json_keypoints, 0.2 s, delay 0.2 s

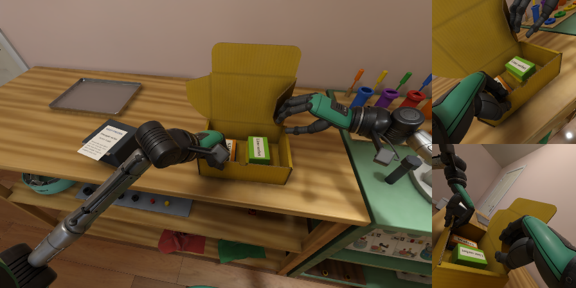R 515 -101 997, 20 68 -71, 21 68 71, 23, tips 15 28 125, 21 67 126, 4 66 125, -12 65 121, -27 69 110. L 420 52 925, 3 -27 -96, -97 24 -10, 0, tips 17 -41 123, 23 -54 126, 5 -51 123, -12 -48 122, -27 -50 109. Base. Head 9 43. Camera 117 13 1338, 66 11 -74, 15 -99 -1
{"right": {"points": [489.9, -182.6, 1081.6, 510.1, -115.8, 981.6, 519.0, -86.6, 1012.2], "thumb": [15.2, 28.0, 124.6], "index": [21.3, 66.8, 126.1], "middle": [3.8, 65.6, 125.2], "ring": [-12.4, 64.6, 121.3], "little": [-27.2, 68.8, 109.6]}, "left": {"points": [416.4, 84.8, 1040.1, 410.2, 54.5, 923.7, 429.5, 49.7, 925.6], "thumb": [17.4, -40.7, 123.3], "index": [22.8, -54.1, 126.2], "middle": [4.7, -50.9, 123.1], "ring": [-12.4, -48.3, 121.9], "little": [-26.8, -49.7, 108.7]}, "base": [0.0, 0.0, 0.000], "head": [0.156, 0.750]}

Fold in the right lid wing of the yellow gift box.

{"right": {"points": [445.7, -205.3, 1080.1, 473.9, -141.6, 980.1, 486.4, -114.0, 1010.4], "thumb": [15.3, 27.4, 124.2], "index": [21.3, 65.8, 125.1], "middle": [3.8, 65.8, 125.8], "ring": [-12.6, 66.4, 121.8], "little": [-27.2, 68.6, 109.6]}, "left": {"points": [416.8, 83.4, 1033.1, 409.5, 53.9, 916.6, 428.8, 48.9, 918.3], "thumb": [15.5, -63.5, 113.2], "index": [18.9, -32.9, 116.1], "middle": [4.9, -48.1, 121.7], "ring": [-12.4, -49.0, 122.0], "little": [-25.7, -49.7, 108.7]}, "base": [0.0, 0.2, 0.000]}
